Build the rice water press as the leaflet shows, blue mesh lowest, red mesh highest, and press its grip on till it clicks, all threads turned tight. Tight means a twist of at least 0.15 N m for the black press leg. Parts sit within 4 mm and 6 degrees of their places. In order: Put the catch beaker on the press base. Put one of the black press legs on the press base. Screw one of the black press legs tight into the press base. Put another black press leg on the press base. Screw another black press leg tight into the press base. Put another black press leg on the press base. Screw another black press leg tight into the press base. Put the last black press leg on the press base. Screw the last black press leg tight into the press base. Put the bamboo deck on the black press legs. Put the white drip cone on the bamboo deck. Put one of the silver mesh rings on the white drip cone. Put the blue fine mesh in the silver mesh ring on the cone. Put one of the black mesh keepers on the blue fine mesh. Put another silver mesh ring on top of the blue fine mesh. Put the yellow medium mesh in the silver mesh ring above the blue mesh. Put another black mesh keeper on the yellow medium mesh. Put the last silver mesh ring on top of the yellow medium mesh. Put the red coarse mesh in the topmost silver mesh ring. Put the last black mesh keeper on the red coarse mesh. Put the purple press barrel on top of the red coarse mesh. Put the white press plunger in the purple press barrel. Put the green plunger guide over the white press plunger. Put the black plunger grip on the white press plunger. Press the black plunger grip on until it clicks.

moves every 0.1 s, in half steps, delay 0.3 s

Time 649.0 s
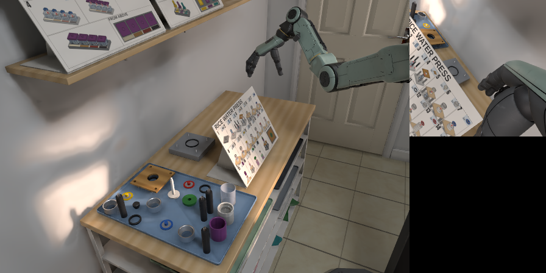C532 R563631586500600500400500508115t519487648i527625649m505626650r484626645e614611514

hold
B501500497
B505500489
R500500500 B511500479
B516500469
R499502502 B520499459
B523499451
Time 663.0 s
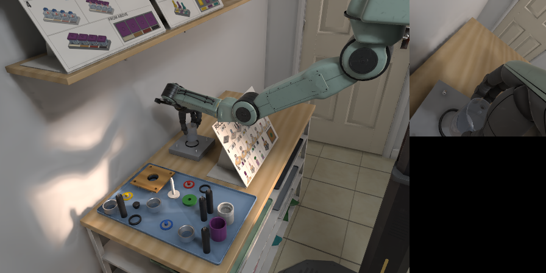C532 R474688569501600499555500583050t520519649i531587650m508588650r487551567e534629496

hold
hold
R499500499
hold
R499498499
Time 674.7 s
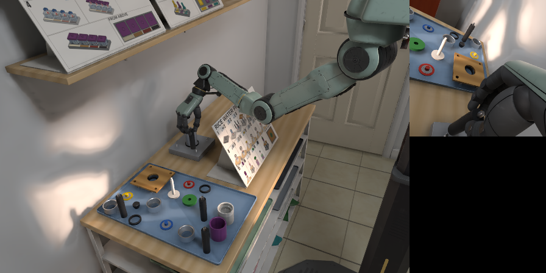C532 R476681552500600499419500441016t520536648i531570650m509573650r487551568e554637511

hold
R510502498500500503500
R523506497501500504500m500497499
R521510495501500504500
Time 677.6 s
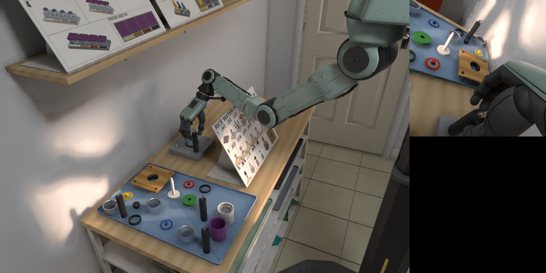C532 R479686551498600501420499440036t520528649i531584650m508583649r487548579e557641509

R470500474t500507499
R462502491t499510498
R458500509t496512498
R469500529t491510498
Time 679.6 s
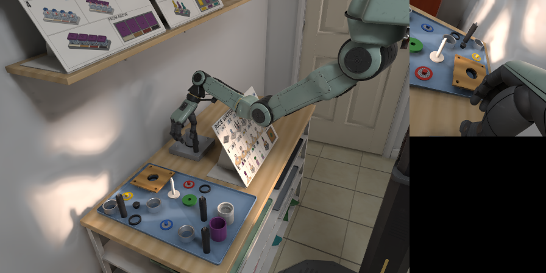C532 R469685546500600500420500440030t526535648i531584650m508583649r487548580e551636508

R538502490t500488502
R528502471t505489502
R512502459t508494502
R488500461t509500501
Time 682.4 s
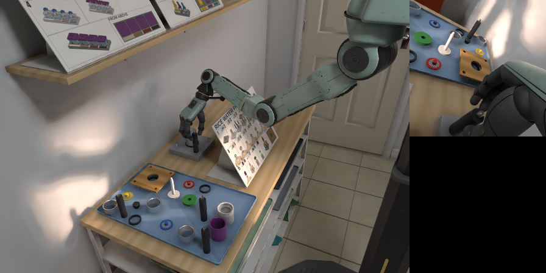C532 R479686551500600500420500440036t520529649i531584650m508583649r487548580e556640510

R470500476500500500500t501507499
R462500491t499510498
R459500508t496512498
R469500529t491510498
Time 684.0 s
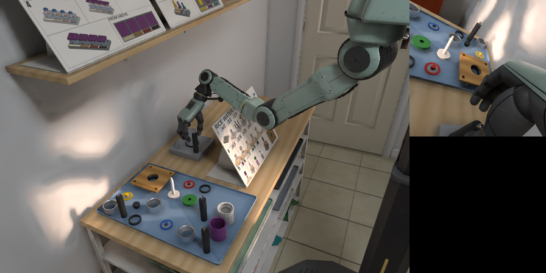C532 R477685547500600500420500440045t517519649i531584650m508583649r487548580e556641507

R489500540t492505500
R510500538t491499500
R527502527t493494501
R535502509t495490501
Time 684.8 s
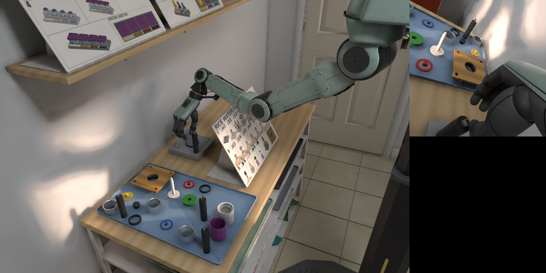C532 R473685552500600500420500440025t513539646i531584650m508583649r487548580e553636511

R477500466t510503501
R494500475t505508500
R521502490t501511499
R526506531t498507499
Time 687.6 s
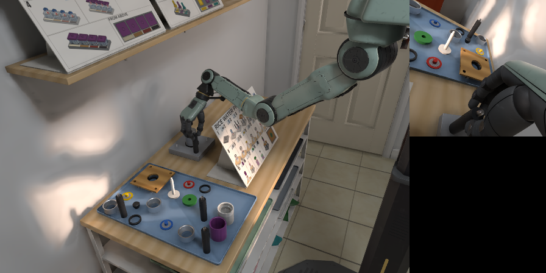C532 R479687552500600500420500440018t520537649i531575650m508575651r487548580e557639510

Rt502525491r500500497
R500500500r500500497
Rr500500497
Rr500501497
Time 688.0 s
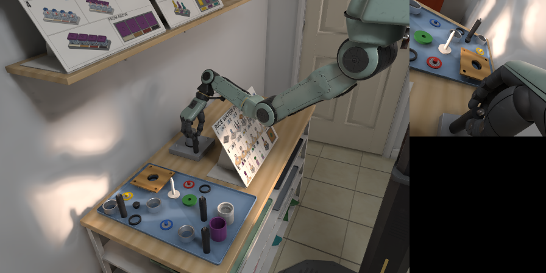C532 R480687552500600500420500440015t520539648i531573650m508574650r487548576e557639510

R500502500r500501497
hold
R500502500500506500500r500501497
R500502500500530500500
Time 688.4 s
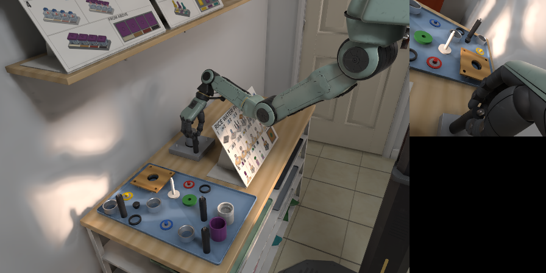C532 R479687552500600500420500440015t520539648i531573650m507573650r487549572e557639510

R500502500500556500500
R500502500501570499500i497488496m500487494r500501498
R500502500501576499500
R499502501500578500500t506525491r500501499
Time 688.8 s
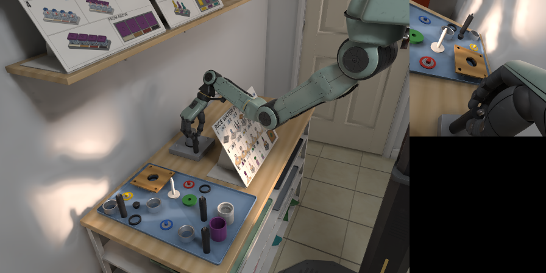C532 R480687552500600500412500453014t519540648i532573649m507573650r487550569e558642508

R500502503501576501500
R500500506503574500500t511525491m499485493
R500500506501566499500
R500500506500540500500
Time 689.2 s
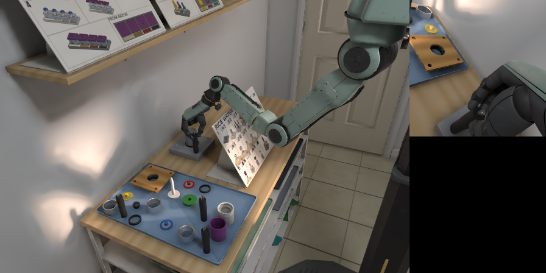C532 R480687552500600499400500508014t514540648i531571649m508575650r487551567e566654497

Rt515525491
R501500504503504500500
Rt517525491
hold
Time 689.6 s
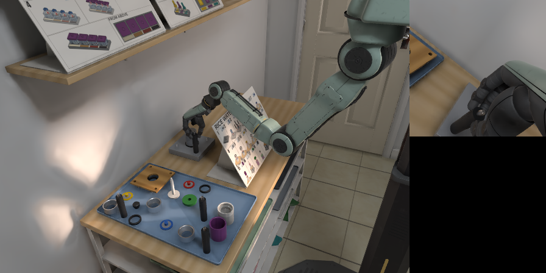C532 R479687552500600499410500544013t511540647i531570649m508574650r487551567e568658488

Rt513518495i498493498m500489496
R502498507t504505499i499498499m500497499
Rt499500500i500501500m500501500
Rt499500500
R501498504t499500500
R500496503t500500499i499500500m500501500
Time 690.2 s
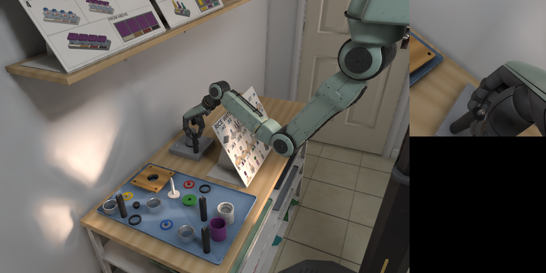C532 R479687552500600500410500544014t513540648i532571649m508575650r487551567e568659488

R501492501t500497499i499502499m500504500
R501488501t503492500i499507500m500507500r500498504
R501482501t505490501i499510500m500507500r500497507
R500466500t506493501i499509500r500498509
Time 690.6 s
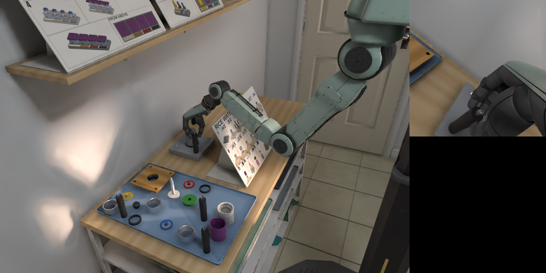C532 R479687552500600500410500545018t511538648i532574650m508576650r487551567e568659488

R500456500i500504500r500499507
R499456499t503500501r500500505
R499466499r500500503
R500480500
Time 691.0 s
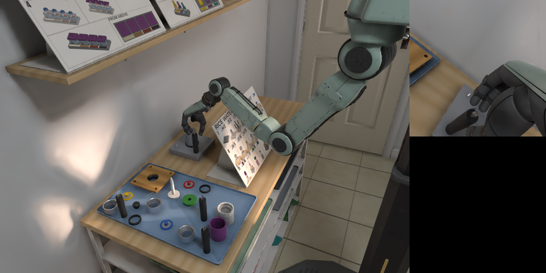C532 R480682552500600500411500545035t516529648i531583650m508583650r487549574e567658489

Rr500500501
hold
hold
hold
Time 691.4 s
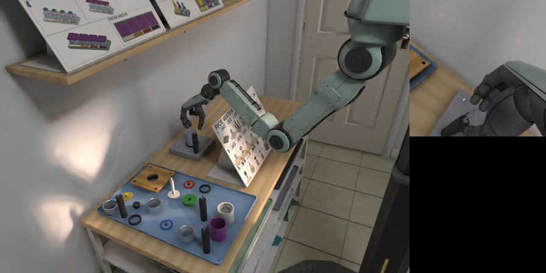C532 R479674552500600500411500545036t519529649i531584650m508584650r487548579e565656491

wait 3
R497494472t500498500i500501501m500502500
R492488442500502500500t500494500i500505501m500505500
R489488417t501493500i500506500m500507500
R489490403500502500500
R490496398500504500500
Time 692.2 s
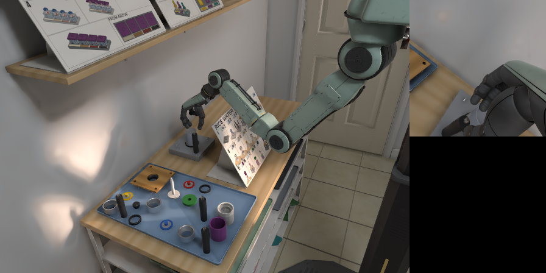C532 R479674550500600500410500545037t519529649i531585650m508584650r487548580e565657490

R493498398
R497500397
R501504398497502500500
R504508398
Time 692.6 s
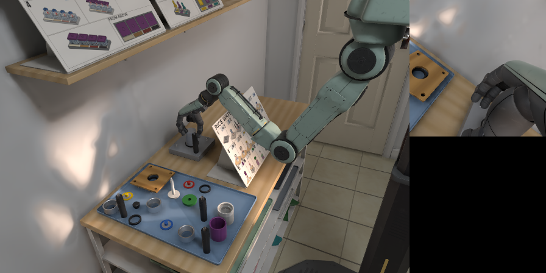C532 R477672530499600501412499547050t520522649i531590650m508591650r487548580e567661479

R507508398500500500500
R511510399
R516512401499500499500
R518512401
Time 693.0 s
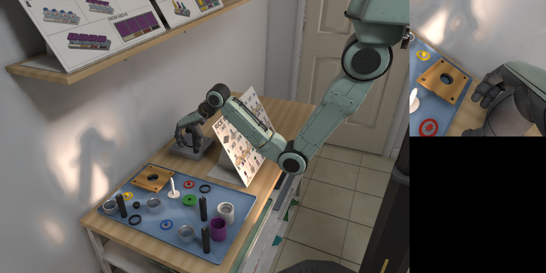C532 R477673507499600500412499548050t520522649i531591650m508591650r487548580e571665468

R520514399
R521514401
R521512401
R521514404499498499500
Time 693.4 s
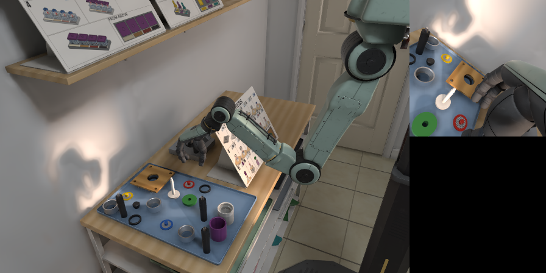C532 R481675485499600501413499548050t520522649i531591650m508591650r487548580e578668459

R520516411
R515518431
R511518455
R505512477
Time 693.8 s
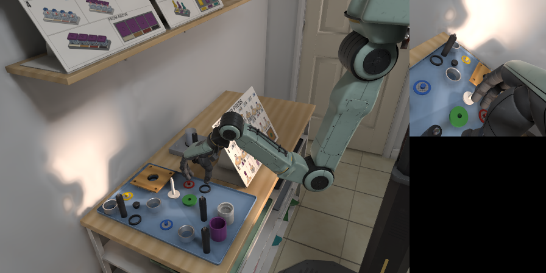C532 R486678462499600501412499548050t520522649i531591650m508591650r487548580e585670453

hold
hold
hold
R500510503499500499500t500506500i500497500m500496500
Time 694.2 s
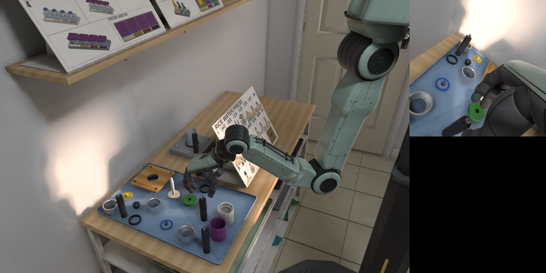C532 R488681451500600501412499548050t520522649i531591650m508591650r487548580e589671451

R501524504t500508500i500495500m500495500
R501540504m500495500
R501548501t500506500i500495500m500494500
R500540500t500505500i500495500m500495500
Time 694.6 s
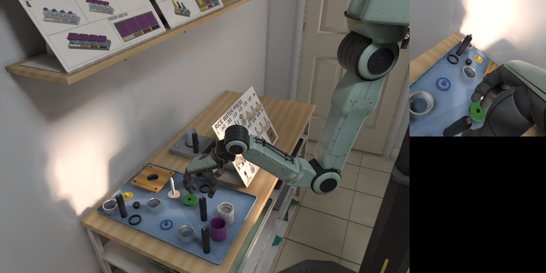C532 R488682451500600500412500548048t520523649i531590650m508590650r487548580e589671451

R500526500t500505500i500495500m500494500
R500512500t499505500i500495500m500494500
Rt499505500i500495500m500494500
Rt500505500i500495500m500494500
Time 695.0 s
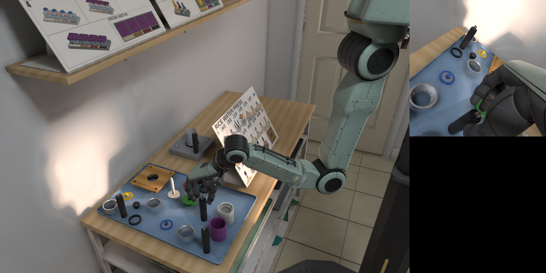C532 R489691452501600500412501548032t520531649i531583650m508583650r487548580e594672452

Rt500505500i500495500m500494500
Rt500501499i500495500m500499499
Ri500495500
Ri500495500
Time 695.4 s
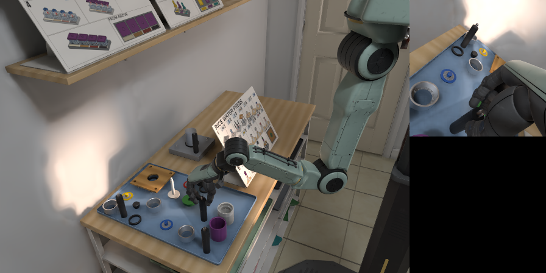C532 R489693452500600500412500548021t519537649i531577650m508576650r487548580e594672452

Rt500505499i499500499m500497499
Rt501510498i499499499m500495499r500500498
Rr500500496
Ri499497499
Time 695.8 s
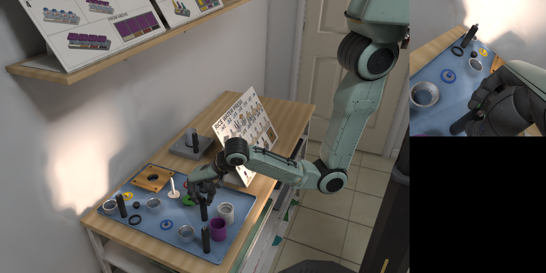C532 R488693452500600500412500548019t519536649i531572650m508576650r487548580e594672452

Ri499496499r500500496
R500496500r500500497
R500490500r500500497
R500482500m500495498r500501497
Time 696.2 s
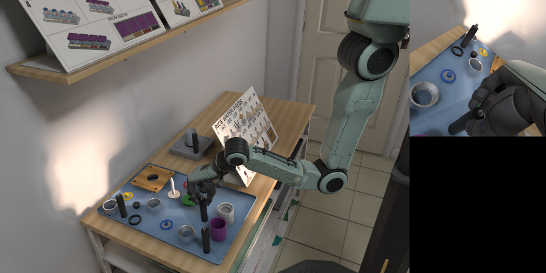C532 R489693452500600500412500548017t519538649i531574650m508575650r487549576e594672452

R500480500
R500488500r500501497
Rt501509498r500501497
Rt501510498i500495499m500494498
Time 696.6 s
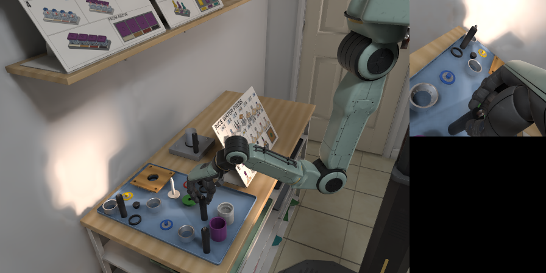C532 R488691452500600500412500548017t519538649i530573650m508575650r487549572e594672452

Rt501511497r500501498
R500496503r500502499
R492476517500498500500
R482456536500496500500
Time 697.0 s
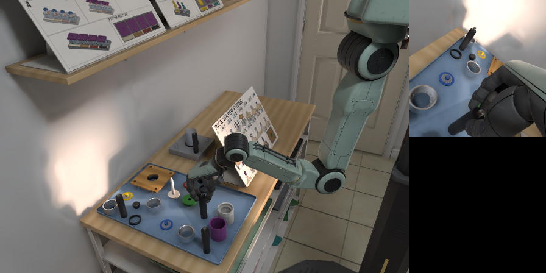C532 R488689452500600500412500548017t520538649i531573650m508575650r487550569e593671451

R474446558500492500500
R473444577500490500500
R474442587500490500500
R479446591500490500500
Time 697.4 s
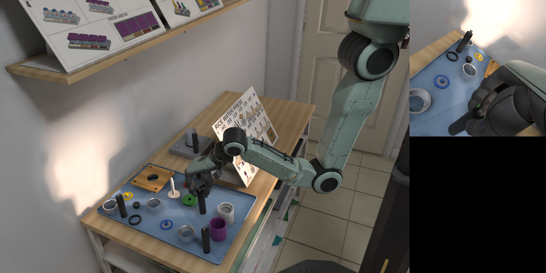C532 R486684456500600500411500546016t520539649i531573650m508575650r487552568e589671452

R483450595501488501500
R487452596501488501500
R497456598501486501500
R504460599500486500500
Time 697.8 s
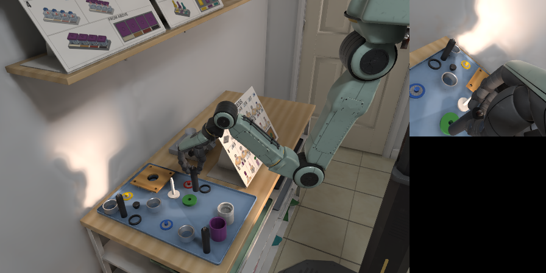C532 R481672474500600499408501539016t520539649i531573650m508575650r487552568e577668457

R508464600501486499500m499493497
R513470602503484500500
R520478603500482500500
R524484604500482500500
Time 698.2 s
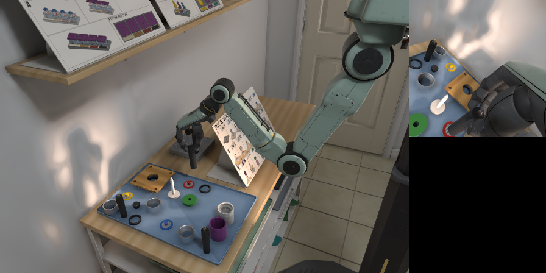C532 R480662496500600499404500529016t520539649i531573650m508575650r487552568e568664468

R527492604500484500500
R528500603500484500500
R527510601501482501500
R525516603501482501500
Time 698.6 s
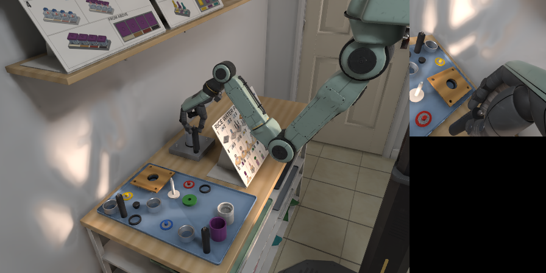C532 R483657519500600500401500516016t520539649i531573650m508575650r487552568e565659483

R524526602500482500500
R518534599500482500500
R511542597503482500500
R504546593503484500500
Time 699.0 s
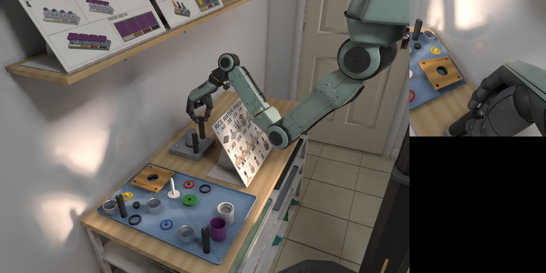C532 R489659542500600500400500502016t520539649i531573650m508575650r487552568e566654496

R498550582501486501500
R494552572501488501500
R494550555503492500500
R493544535503494500500
